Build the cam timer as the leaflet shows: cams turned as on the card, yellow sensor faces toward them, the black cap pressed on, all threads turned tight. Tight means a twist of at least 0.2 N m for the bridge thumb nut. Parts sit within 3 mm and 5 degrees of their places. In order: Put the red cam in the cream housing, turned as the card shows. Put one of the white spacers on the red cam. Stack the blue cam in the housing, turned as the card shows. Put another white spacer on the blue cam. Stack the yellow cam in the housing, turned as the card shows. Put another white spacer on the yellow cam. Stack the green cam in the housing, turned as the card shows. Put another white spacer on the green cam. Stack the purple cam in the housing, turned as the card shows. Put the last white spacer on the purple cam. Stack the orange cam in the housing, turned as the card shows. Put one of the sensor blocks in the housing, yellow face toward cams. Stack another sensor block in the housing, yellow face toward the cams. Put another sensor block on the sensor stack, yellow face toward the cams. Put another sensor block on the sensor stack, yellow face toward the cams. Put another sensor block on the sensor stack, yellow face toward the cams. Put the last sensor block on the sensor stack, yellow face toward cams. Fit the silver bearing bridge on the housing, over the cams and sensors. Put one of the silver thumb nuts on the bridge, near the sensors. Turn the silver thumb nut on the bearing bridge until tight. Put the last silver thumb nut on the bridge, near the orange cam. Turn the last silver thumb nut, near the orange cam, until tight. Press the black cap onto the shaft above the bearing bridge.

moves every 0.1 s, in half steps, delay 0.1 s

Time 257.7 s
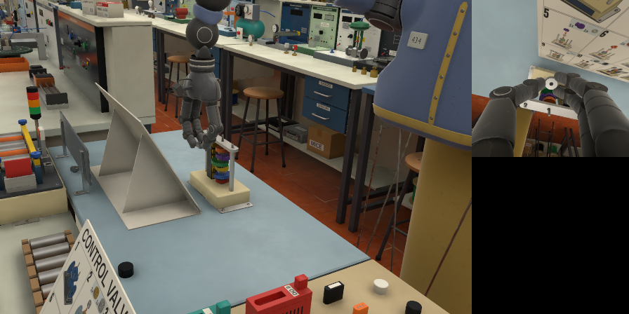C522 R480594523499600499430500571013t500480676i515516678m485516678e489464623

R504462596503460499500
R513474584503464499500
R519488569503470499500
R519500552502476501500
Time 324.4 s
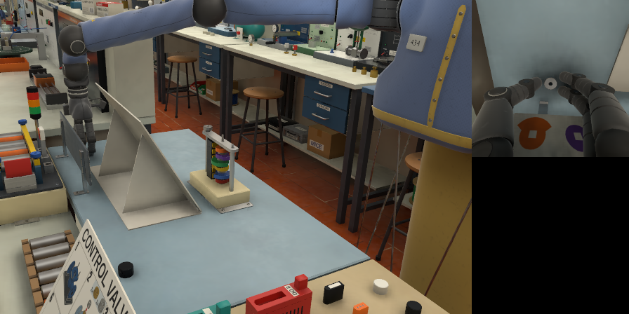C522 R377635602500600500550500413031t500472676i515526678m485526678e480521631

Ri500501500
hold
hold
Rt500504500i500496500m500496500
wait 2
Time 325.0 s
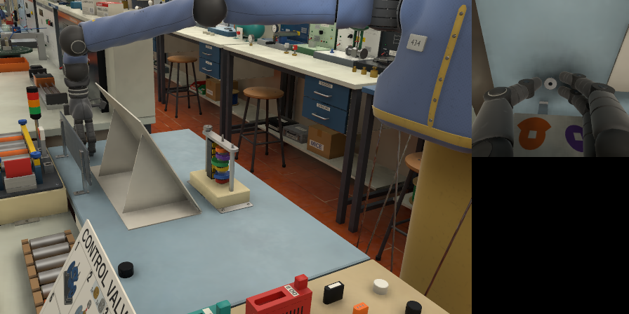C522 R377635602500600500550500413029t500473676i515525678m485525678e480522632

Rt500504500i500496500m500496500
Ri500496500m500496500
Rt500504500i500496500
Rt500504500i500496500m500496500
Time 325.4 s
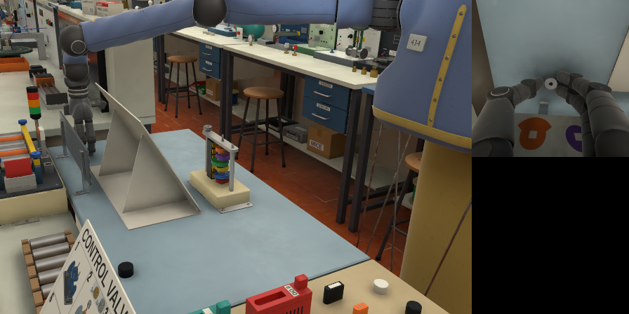C522 R377635602500600500550500413022t500476676i515521678m485521678e480522632

Ri500496500
Rt500504500i500496500m500496500
Rt500499500i500499500
Ri500501500m500496500
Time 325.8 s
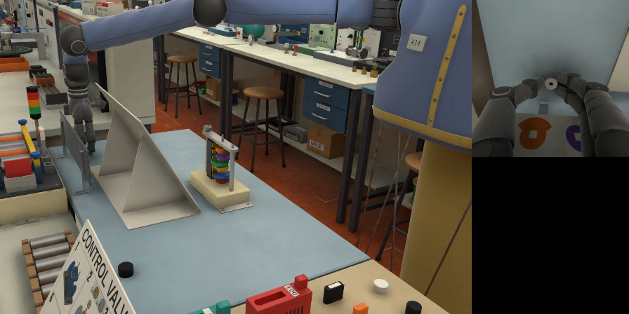C522 R377635602500600500550501413016t500478677i515517678m485517678e480522632

Rt500503499i500498499m500499499
Rt500508498i500495499m500497499
Rt500513496i500492497m500494498
R506494500i500492497
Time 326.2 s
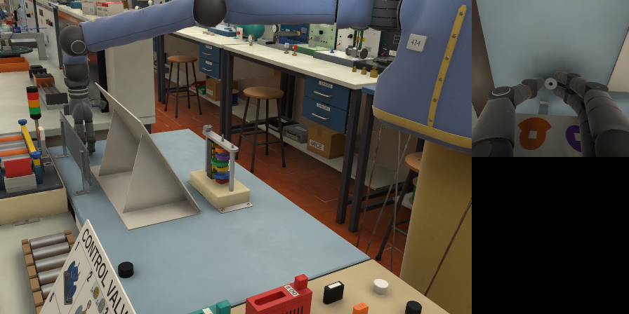C522 R377635602500600500550500413016t500478676i515516678m485516677e480522632

R508480501500496500500i500492497m500493497
R517460506500488500500i500491497
R534440513498476499500m500492497
R550430519498460499500
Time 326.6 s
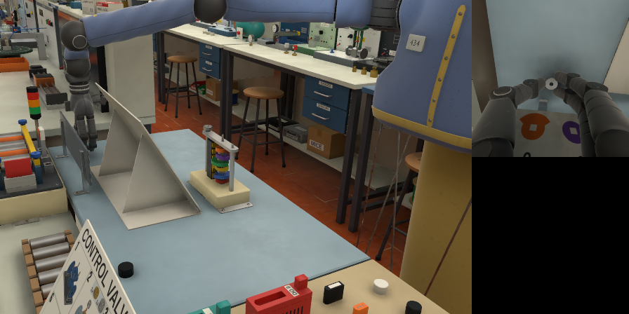C522 R378632602500600501553501415013t500480676i515516678m485516677e480519636

R567432521500446500500e521444581
R577438516501438498500e525448580
R583440506499432497500
R585442496499432497500
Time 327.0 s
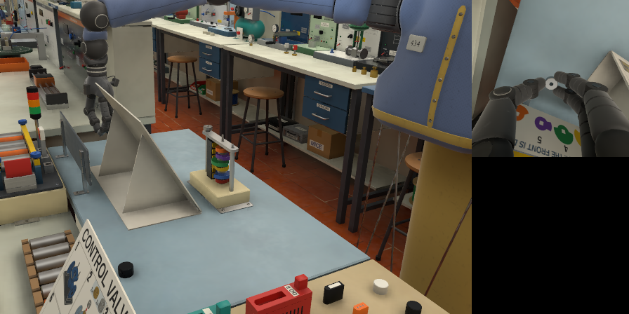C522 R391618607499600501581501441013t500480676i515516678m485516677e486506657

R589448487500432496500
R590446478500432496500
R591446468499432497500
R590448461499432497500e516474525
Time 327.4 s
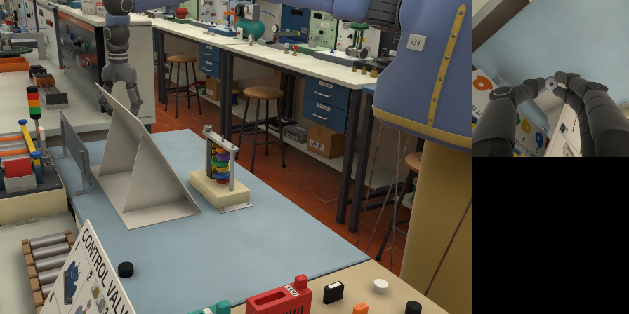C522 R409607604499600500599501488013t500480676i515516678m485516677e492498672

R587452456501432498500e512468513
R585454451501432498500e508460501
R583456446500432496500e505454491
R578458442500430496500e503444480
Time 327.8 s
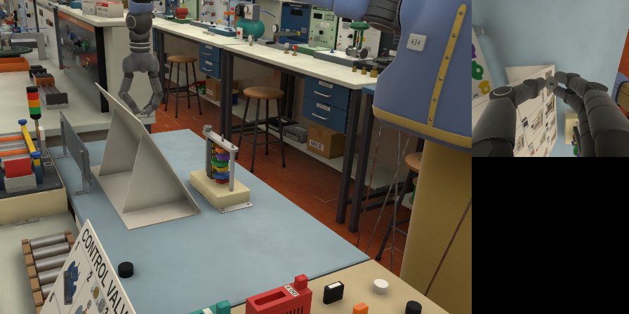C522 R430596594499600500590501544013t500480676i515516678m485516677e497491678

R575462439501430498500e502442473
R571464437501432498500e499458474
R568466434499434497500e496468471
R566470433499432497500
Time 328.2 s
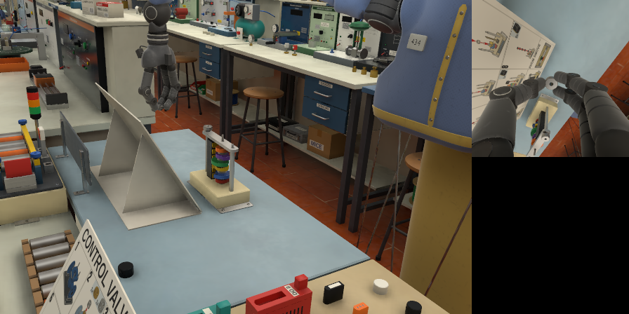C522 R446588581499600500556500583013t500480676i515516678m485516677e498479674

R565472431499432497500
R563474430499432497500
R564476428501432498500e490472453
R564480428501434498500e489472449
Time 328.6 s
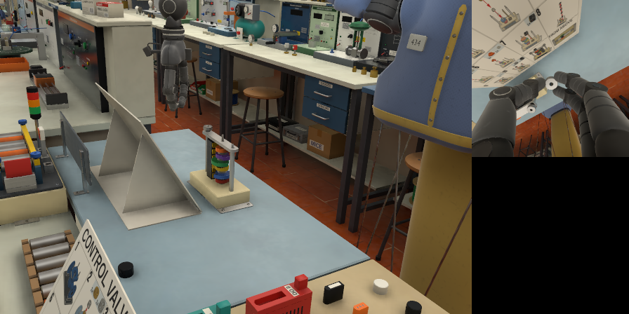C522 R459583567500600500508500600013t500480676i515516678m485516677e496473666

R564482428499434497500e491476452
R564486428498432499500e491480450
R564490428498432499500e491480445
R564492428499434497500e490482441
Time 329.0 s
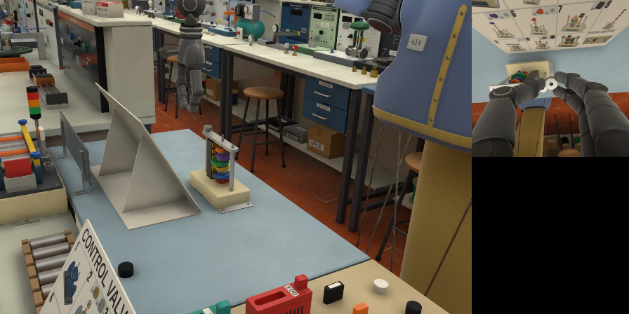C522 R473580551499600500458499591013t500480676i515516678m485516677e494466654

R564494428499434497500e491482439
R566498429498434499500e492486437
R566504429498434499500e493488435
R563508436498438499500
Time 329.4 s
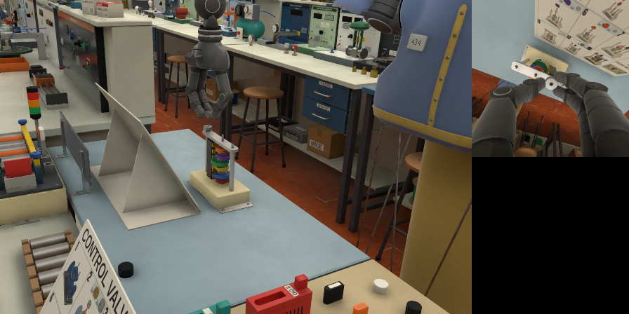C522 R486580535500600500419500559013t500480676i515516678m485516677e493461640

R557510440498442499500
R551514451500452500500
R541518460500462500500
R530518473498472499500e487528473
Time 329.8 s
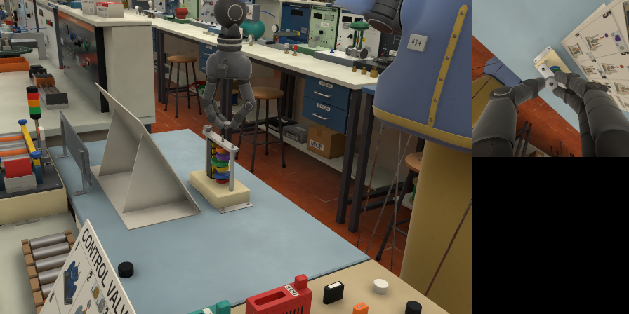C522 R497583525499600501403499526013t500480676i515516678m485516677e492459625

R518518486499484497500e486530491
R509514493499492497500
hold
hold
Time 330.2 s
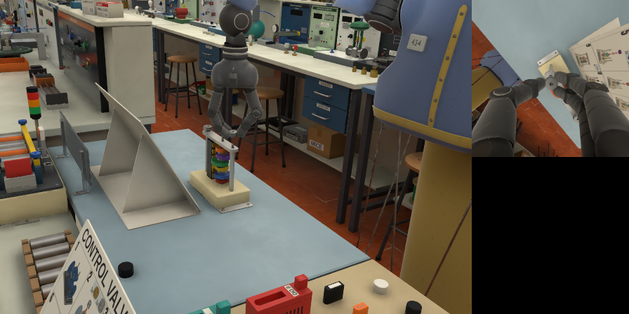C522 R501588520501600500401501511013t500480676i515516678m485516677e490462621

hold
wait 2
R500500500
hold
hold
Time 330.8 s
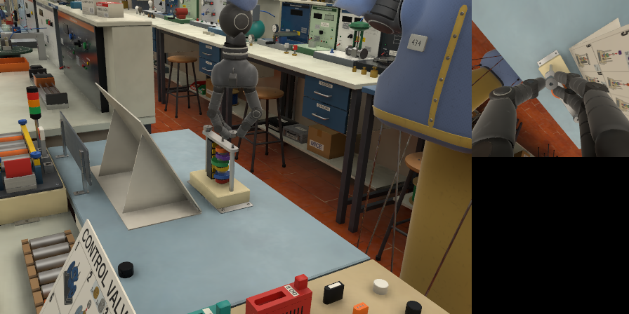C522 R501588520501600500401501511013t500480676i515516678m485516677e490462621

hold
R504504501
R506512502
R506514502
R504510501
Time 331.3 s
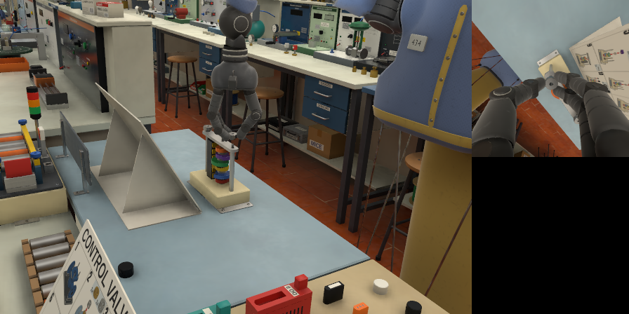C522 R501589521501600500401501511013t500480676i515516678m485516677e489463621

R503506499
R503506499
R503506499
R504506500
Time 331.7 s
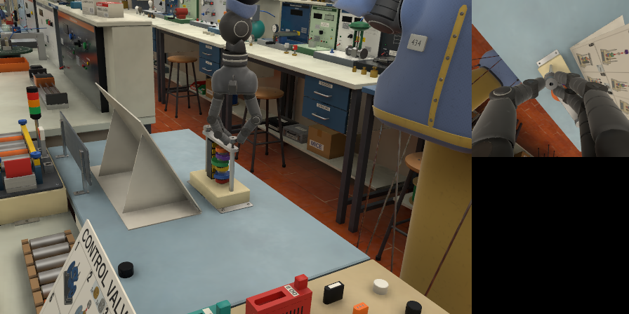C522 R501592521501600500401501511013t500480676i515516678m485516677e489465620

R504506500
R503504499
hold
R503498499
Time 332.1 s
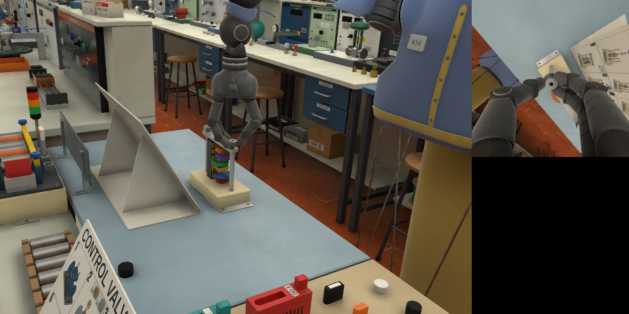C522 R501594521501600500401501511013t500480676i515516678m485516677e488466620

hold
hold
R503498499499534502500i500490496
R503498499499570502500e495516502
R503498499500588500500
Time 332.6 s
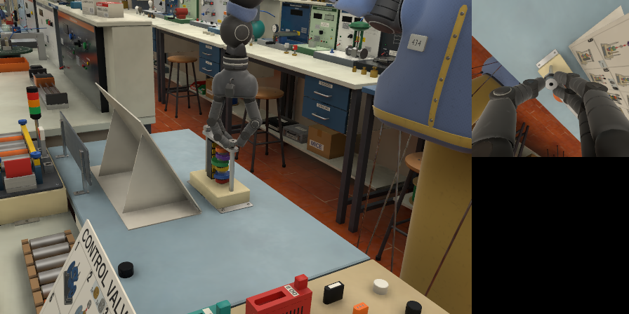C522 R501594521500600500404500528013t500480676i515515677m485516677e488467620

R503498499502594501500
R503498499502598501500e492520503
R503498497500598500500
R503498497500598500500e494520504
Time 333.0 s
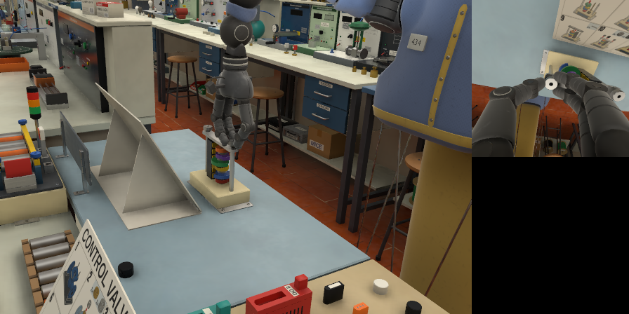C522 R501594521500600500446500584013t500480676i515515677m485516677e487470621

R503498499500598500500
R503498499502598501500
R503498499502598501500e495518502
R503498499500596500500
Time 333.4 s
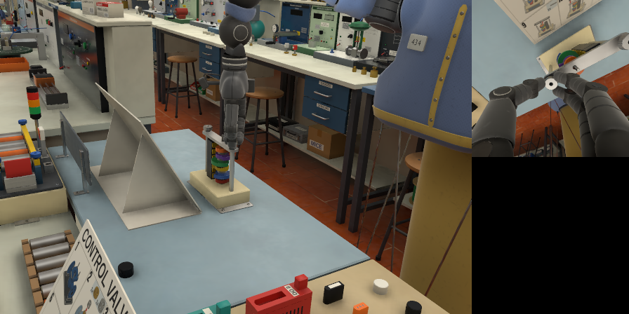C522 R500594521500600500517500599013t500480676i515515677m485515677e485474622

R503498499500596500500
R502498501502598501500e494516504
R502498501502598501500
R502498501501598503500
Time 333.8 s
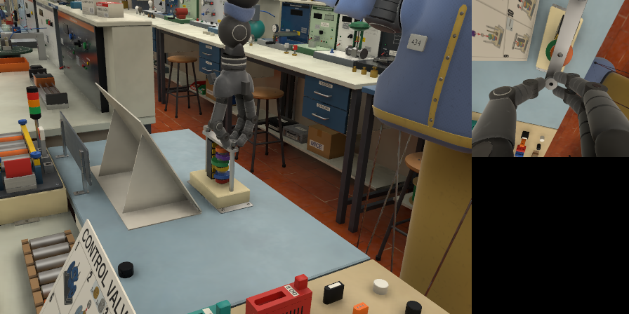C522 R500594521501600500573500569013t500480676i515515677m485515677e484477623

R502498501500598500500e497516507
R502498501500596500500
R504498501502594501500
R504498501502594501500e496516505
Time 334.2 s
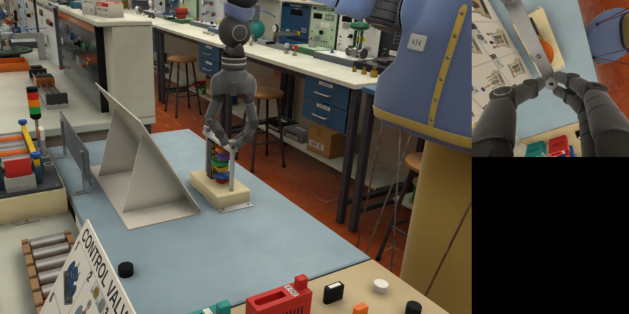C522 R500594521500600500600500493013t500480676i515515677m485516677e484480624

R504498501500592500500e506482502
R504496501500590500500e506478502
R506496502502590501500
R506498502502592501500e496516505
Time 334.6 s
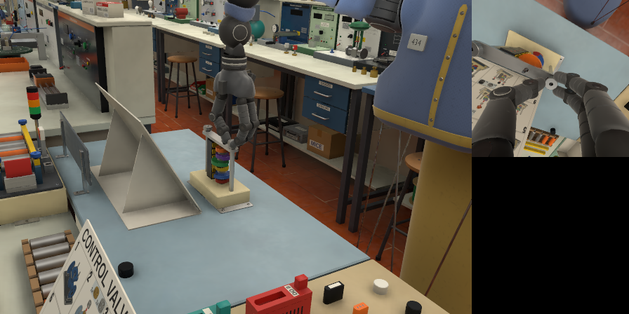C522 R500594521500600500578500438013t500480676i515515677m485516677e484478624

R506498502500594500500
R506496502500592500500e497514507
R506496502500590500500
R506498500502590501500e503484497
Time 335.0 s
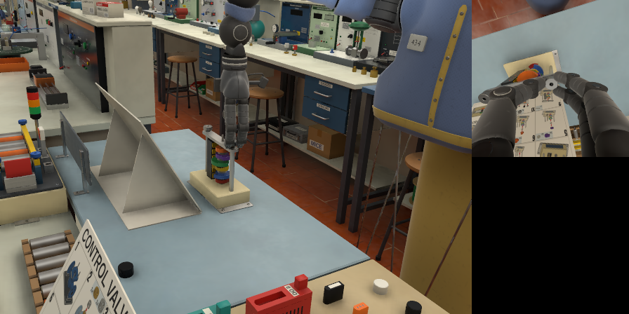C522 R500594521500600500511500401013t500480676i515515677m485516677e484481624

R506498500502590501500e505476498
R507496498502590501500
R506496500500592500500e496516505
R506498500500592500500
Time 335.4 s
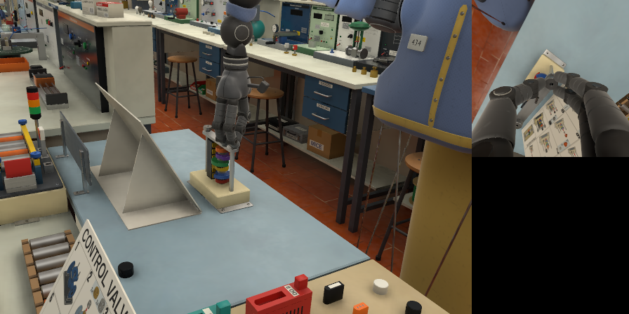C522 R501594521500600500446500416013t500481676i515515677m485516677e484479623

R506498500500578500500
R506496500500544500500e499508502
hold
hold
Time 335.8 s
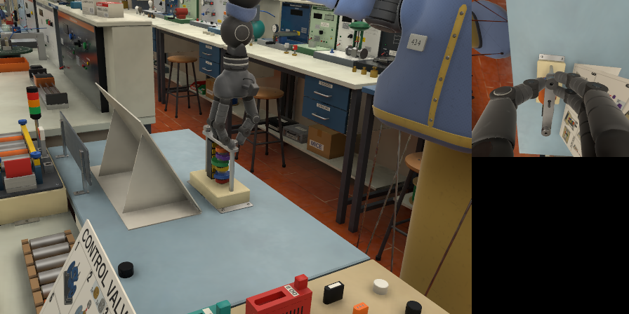C522 R501594521500600500414500449013t500481676i515516677m485516677e483481624

hold
R503498499500500500500
hold
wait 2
R503498499500500500500
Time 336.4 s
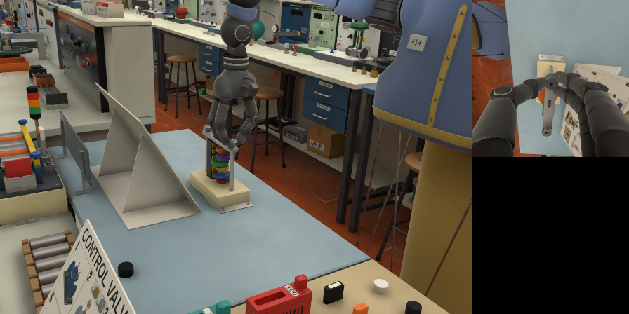C522 R501594521500600500414500449013t500481676i515516677m485516677e483481624

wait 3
R504496500500498500500t500507498i500491497m500493498e502494501
R506496500500496500500t500503499i500497499m500497499e505482498
R506496500500494500500t500499500i500501500m500501500e507480494
R506494500501490498500t500498500i500502500m500502500e506482496
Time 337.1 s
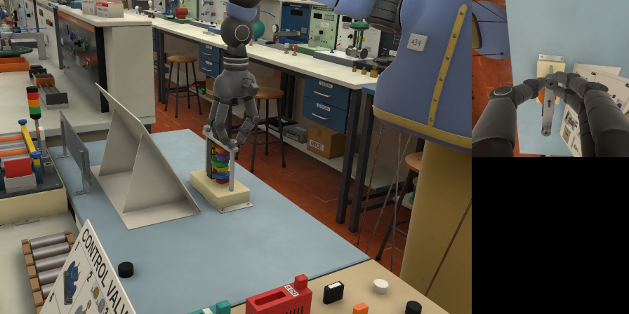C522 R501594521500600500415500448013t500480676i515516678m485517678e484479624

R504494500501466498500t500497500i500503500m500503500
R503496499500438500500t500496500i500503500m500504500e504488501
R502496501500418500500t500496500i500505500m500505500
R502496501500408500500m500505500e504488501
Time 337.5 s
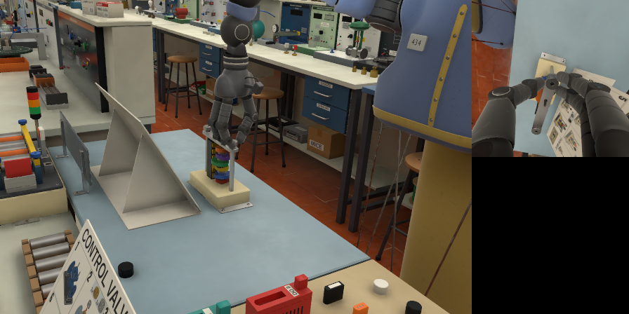C522 R501593521500600500426500433019t500478676i515520678m485520678e485475623

R500498500498406499500t500498500m500503500
R500498500498404499500e504488500
R500498500500404500500
R501496498500406500500e504488495
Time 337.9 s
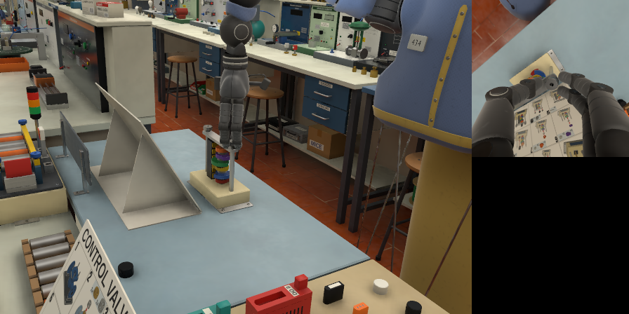C522 R501593522500600500495500400027t500475676i515524678m485525678e486472622

R501496498500406500500
R501496498500404500500e505484498
R501498498500404500500
R501496496498408499500e499502502
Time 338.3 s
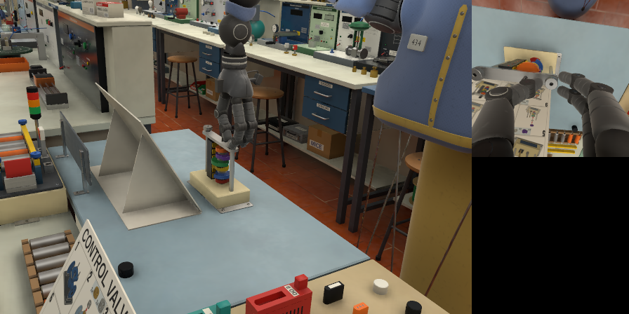C522 R500593522501600500562500421028t500474676i515524678m485525678e488468621

R503498499498410499500
R503498499499410502500
R503498497499408502500e505488493
R503496497500406500500
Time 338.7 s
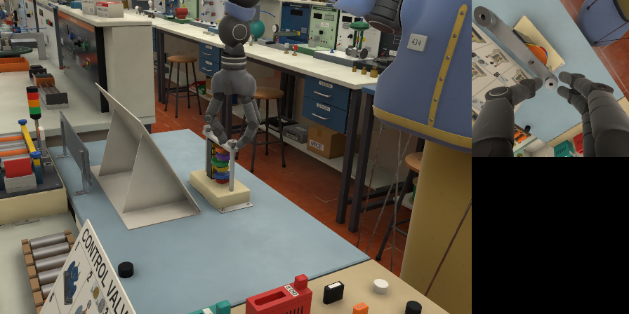C522 R500593521500600500598500479028t500474676i515524678m485525678e488467621

R503496497500406500500e506484496
R503498499500406500500
R503496499500404500500e506484496
R503496497498404499500
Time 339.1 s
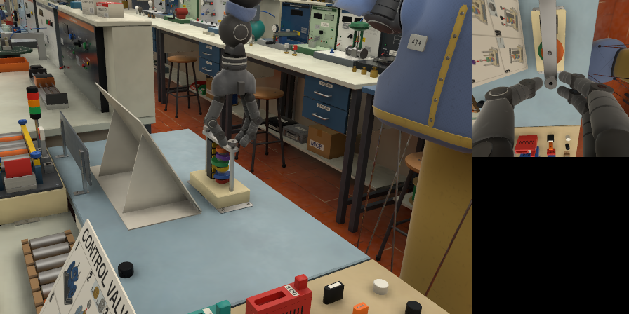C522 R500593521500600500588500548028t500474676i515524678m485525678e489463619

R505498498498406499500e507486494
R504498500500406500500
R504496500500404500500
R504496500500404500500e507486494
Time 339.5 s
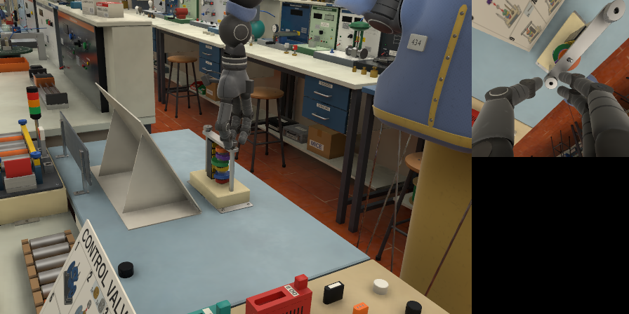C522 R500593521500600500534500594028t500474676i515524678m485525678e491459617

R504498500498404499500e509480493
R504498500498406499500
R504496500500406500500
R504498500500404500500e509484493
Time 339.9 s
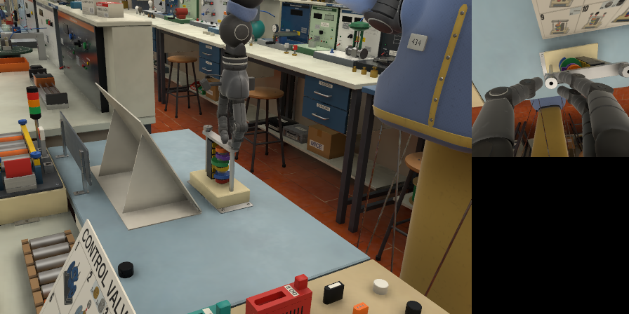C522 R501593521500600500463500593028t500474676i515524678m485525678e493454615

R504496500498404499500
R504496501498404499500e510482495
R504496501500404500500
R504498501500408500500
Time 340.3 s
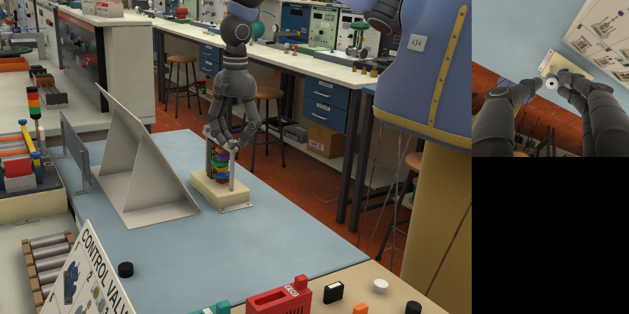C522 R501593521500600500411500545028t500474676i515524678m485525678e496450614

R504500501500424500500e493512508
R502500501500446500500e477540521
R502500501500472500500
hold
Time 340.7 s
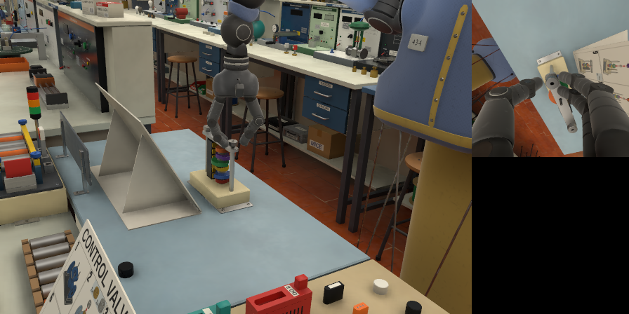C522 R501593521500600500401500489028t500474676i515524678m485525678e495451614

hold
hold
hold
hold
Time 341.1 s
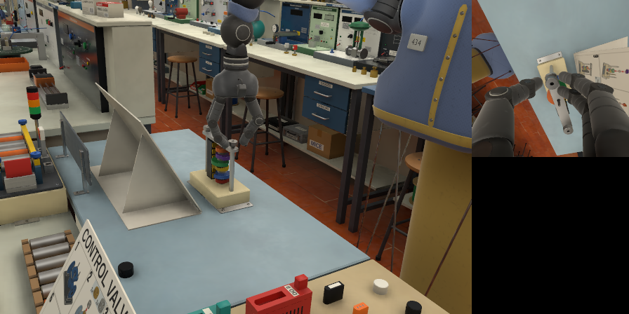C522 R501594521500600500401500486028t500474676i515524678m485525678e494452614

Rt500504500i500495500m500495500
R503498499500502500500
Ri500495500
R503498499500502500500t500504500i500495500m500495500
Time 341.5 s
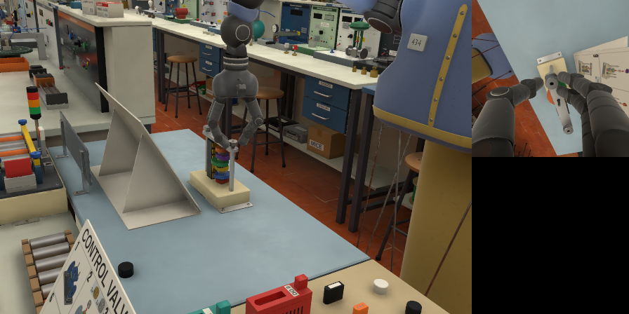C522 R501594521500600500401500486022t500477676i515521678m485522678e494452615

R503498499500504500500t500504500i500495500m500495500
R503498499500508500500t500504500i500495500m500495500
R503496499500534500500t500501500i500499500m500499500
R503498499500564500500t500505498i500496498m500496498
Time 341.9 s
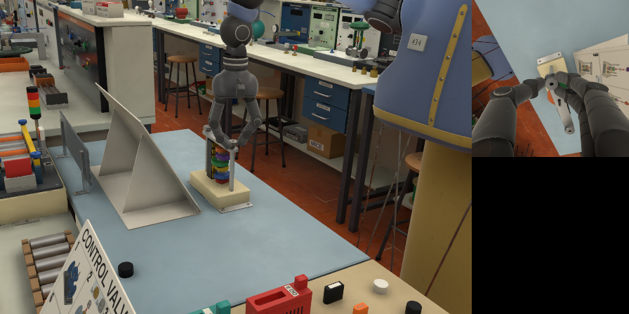C522 R501594521500600500401500490015t500480677i515518679m485518678e494452615

R503498499501584503500t500509496i500493497m500493497
R503498499501594503500t500512495i500490496m500491496
R503498497500596500500e490524509
R501496498500598500500t500512495m500491497
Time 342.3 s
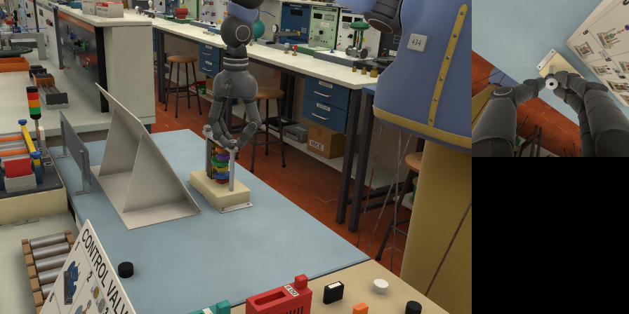C522 R501594521500600500411500546013t500481676i515517678m485517678e492457616

R501496498502598501500
R501496498502598501500e489522507
R501496498500598500500
R500496500499598502500e492522510
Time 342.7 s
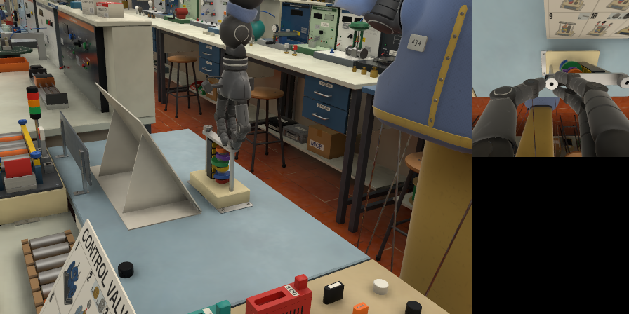C522 R501594520500600500457500590013t500481676i515516678m485516678e490461618

R500496500502596501500
R502496501502596501500
R500496500502598501500e491522507
R502496501500598500500
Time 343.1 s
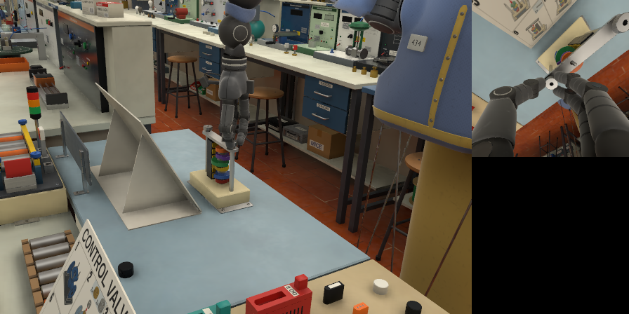C522 R500594520500600500537500593013t500481676i515516678m485516678e488466620

R501496503499598502500e495518509
R501496503501598503500
R502496501502596501500
R502496501500596500500e493522506
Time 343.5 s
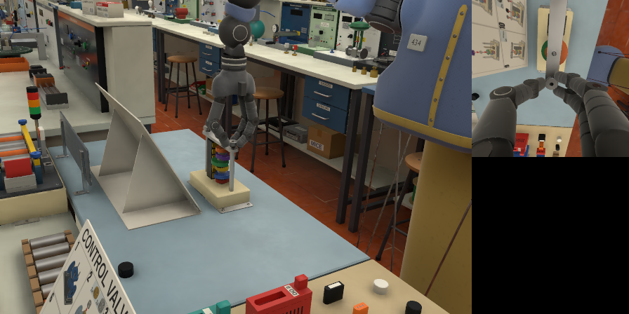C522 R500594521500600500590500543013t500481676i515516678m485516678e487470621

R503496503500598500500
R503496503502598501500e495516507
R504496501502596501500
R504496501502594501500e495514509
